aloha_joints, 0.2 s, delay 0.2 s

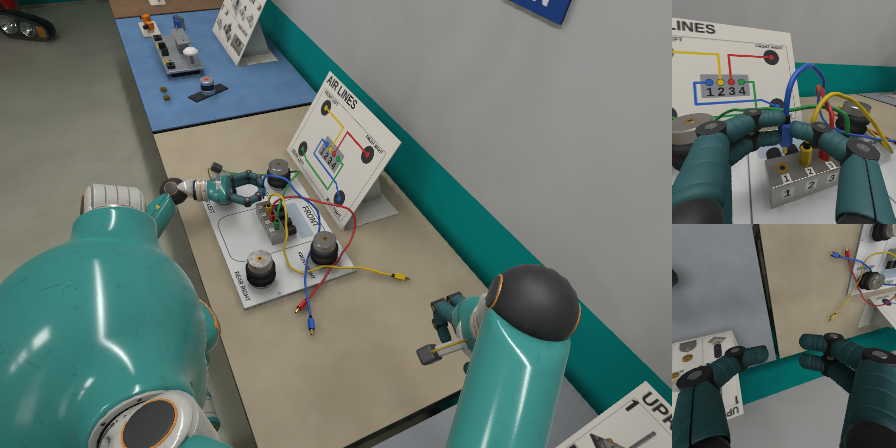R joints 126 93 -59 99 121 -101 -42, 466 -284 1141, 18 29 -94, 1 95 30, 30, tips 0 -24 130, 12 23 131, -12 23 131. L joints 4 11 52 128 -84 56 -145, 404 418 896, 96 -30 0, -30 -96 -1, 5, tips 0 14 130, 12 -7 131, -12 -10 131. Torso joints 385. Base. Camera 162 -477 1668, 33 63 -70, 91 -41 6
[0.073, 0.189, 0.909, 2.242, -1.473, 0.980, -2.529, 0.04, 0.000, 0.014, 0.130, 0.012, -0.007, 0.131, -0.012, -0.010, 0.131, 2.191, 1.624, -1.028, 1.722, 2.105, -1.761, -0.740, 0.24, 0.000, -0.024, 0.130, 0.012, 0.023, 0.131, -0.012, 0.023, 0.131, 0.385, 0.000, 0.000, 0.000]

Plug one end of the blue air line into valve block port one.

[0.084, 0.150, 0.893, 2.206, -1.465, 0.969, -2.619, 0.00, 0.000, 0.000, 0.121, 0.012, 0.004, 0.124, -0.012, 0.002, 0.125, 2.190, 1.624, -1.028, 1.722, 2.105, -1.760, -0.740, 0.23, 0.000, -0.024, 0.130, 0.012, 0.023, 0.131, -0.012, 0.023, 0.131, 0.385, 0.000, 0.000, 0.000]
